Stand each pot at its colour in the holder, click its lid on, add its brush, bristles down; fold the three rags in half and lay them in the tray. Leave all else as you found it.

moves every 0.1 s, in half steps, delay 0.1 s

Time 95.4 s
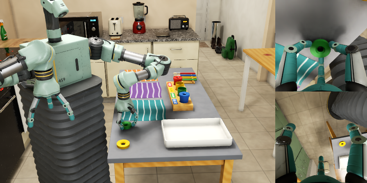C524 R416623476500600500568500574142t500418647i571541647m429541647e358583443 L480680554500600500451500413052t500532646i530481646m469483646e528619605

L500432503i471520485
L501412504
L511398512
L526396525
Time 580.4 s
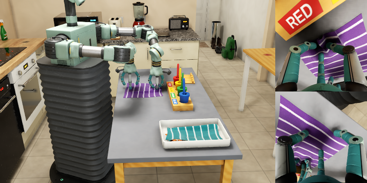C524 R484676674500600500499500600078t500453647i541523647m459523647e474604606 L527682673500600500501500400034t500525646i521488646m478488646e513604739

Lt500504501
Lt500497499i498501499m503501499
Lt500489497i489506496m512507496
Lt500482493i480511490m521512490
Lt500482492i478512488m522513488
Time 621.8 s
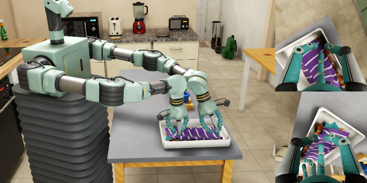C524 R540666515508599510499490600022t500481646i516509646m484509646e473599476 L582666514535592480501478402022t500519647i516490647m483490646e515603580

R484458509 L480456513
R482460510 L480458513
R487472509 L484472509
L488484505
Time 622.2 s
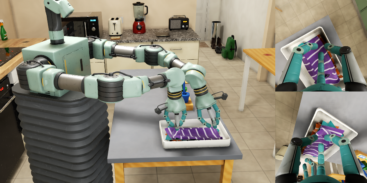C524 R538660516509599510499491600022t500481646i516509646m484509646e472595474 L579660516535591480501478402022t500519647i516490647m483490646e517599586

hold
R497496500
hold
hold
hold
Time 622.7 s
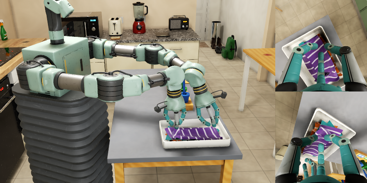C524 R538660516508599510499490600022t500481646i516509646m484509646e472595475 L578659516535592480501478402022t500519647i516490647m483490646e517599586

hold
R496498501 L496496504
L494496505
hold
hold
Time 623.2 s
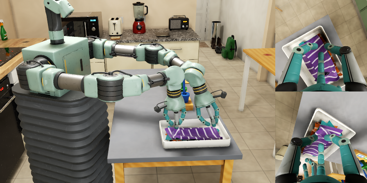C524 R538660516508599510499490600022t500481646i516509646m484509646e472595474 L578659517535592480501478402022t500519647i516490647m483490646e517598587

R496496501 L496496501
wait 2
L492492510
L490486522501500504500
L485478543504502507500
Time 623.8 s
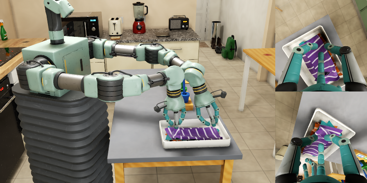C524 R538660516508599510499490600022t500481646i516509646m484509646e472595474 L578659517535592480501478402022t500519647i516490647m483490646e518598589

L479470560507502510500
L471466575511502512500
L463464582512502513500
L453466586512502516500e507472570
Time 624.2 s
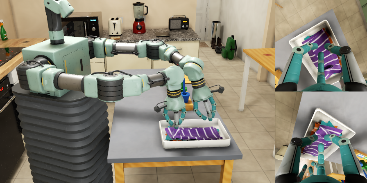C524 R538659516508599510499490600022t500481646i516509646m484509646e472595474 L575655527529594483501482402022t500519647i516490647m483490646e520592599

L443472586510502518500e505478577
R497498500 L432478586509502516500e505484577
L425482581509502516500
L420486581508500515500
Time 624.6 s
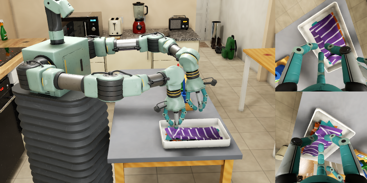C524 R538659516508599510499490600022t500481646i516509646m484509646e472595474 L565650542521597488501488401022t500519647i516490647m483490646e521588614

L417490578509500516500
L417488578508500515500
L417490578509502516500
L417490578509502516500
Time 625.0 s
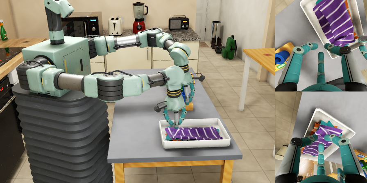C524 R538660517508599510499490600022t500481646i516509646m484509646e472595475 L552649556513599493502493400022t500519647i516490647m483490646e519586628

L418490577509502516500
L426490570508500515500
L433490560508500512500
L448490547505500509500
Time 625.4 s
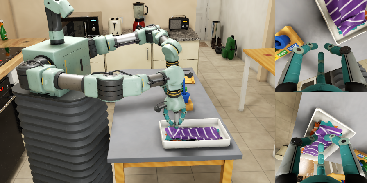C524 R538660517508599510499490600022t500481646i516509646m484509646e472595475 L539648569504600497501497400022t500519647i516490647m483490646e516584639

L462494532504500507500
L478496517
hold
hold
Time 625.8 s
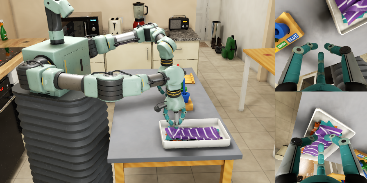C524 R538660517508599510499490600022t500481646i516509646m484509646e472595475 L533647574500600499501499400022t500519647i516490647m483490646e515583643

hold
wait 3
L497496497
hold
hold
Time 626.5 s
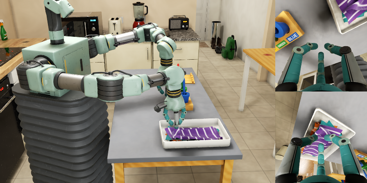C524 R538660517508599510499490600022t500481646i516509646m484509646e472595475 L533647574500600499502499400022t500519647i516490647m483490646e515583643

hold
R501500507506500500500t500503500i498499500m503499500
R506504519510500499500t500507497i491495496m508496496
R517512536517500498500t500503500i498499500m502499500 L499498499
R523518549524502497500t500507497i490495495m509495496
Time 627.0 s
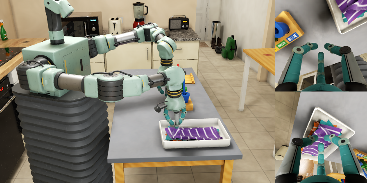C524 R539660519508599513499487599012t500485645i512507645m488507644e473597476 L533647574500600499501499400022t500519647i516490647m483490646e515583643

R528522558529502496500t500515492i481489487m519489488
R531522564531502496500t500501499i498499499m502499499
R532524562531500496500t500493504i508505505m492505505
R530524559530500497500
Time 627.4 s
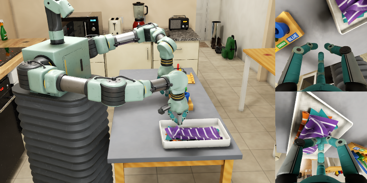C524 R544664529510595529500471596002t500490643i507503642m493504643e475605482 L533647574500600499502499400022t500519647i516490647m483490646e515583643

R522524545524500497500m495503503
R513524532517502498500
R503528519
R500530508
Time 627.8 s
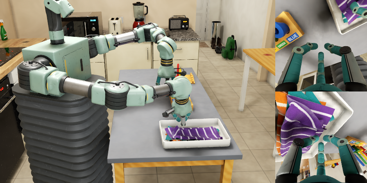C524 R549669537511591541500459591015t500484647i513508646m487508647e476611488 L533647574500600499501499400022t500519647i516490647m483490646e515583643

R494530505
R489526502
R474518502
R463508501
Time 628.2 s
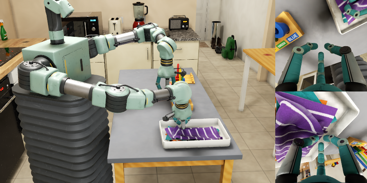C524 R548674538511590542500458591015t500484647i513508647m486508647e475614488 L533647574500600499501499400022t500519647i516490647m483490646e515583643

R455500501
R452498500
R452498500
R452498500
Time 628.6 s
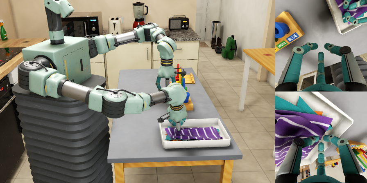C524 R542675538512590542500458591015t500484647i513508647m486508647e472615479 L533647574500600499501499400022t500519647i516490647m483490646e515583643

R450496502
R453494502
R460486501e487508477
R469476498
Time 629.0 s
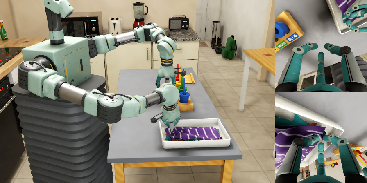C524 R534675539512590542500458591015t500484647i513508647m486508647e469616473 L533647574500600499501499400022t500519647i516490647m483490646e515583643

R482462492
R492452485
R502444479
R505444476
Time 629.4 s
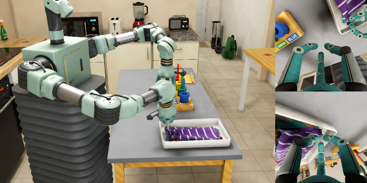C524 R532669538512590542500458591015t500484647i513508647m486508647e468613470 L533647574500600499501499400022t500519647i516490647m483490646e515583643

R507448478
R505458482
hold
R497486494
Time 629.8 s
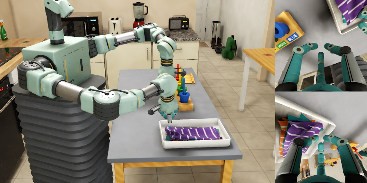C524 R533661534512590542500458591015t500484647i513508647m486508647e468609469 L533647574500600499501499400022t500519647i516490647m483490646e515583643

hold
R496496498
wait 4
R499498499
hold
